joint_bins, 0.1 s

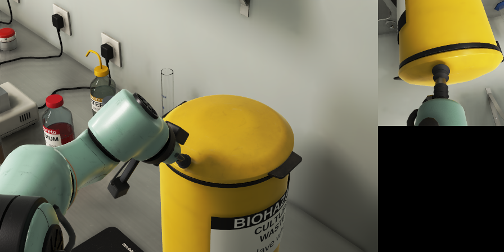R joints -44 11 -2 112 -45 31 69, 765 244 374, 64 9 -77, -14 99 0, 40. Camera 224 -354 1053, 54 59 -60, 74 -68 0

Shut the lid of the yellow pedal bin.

123 134 131 117 128 149 131 255
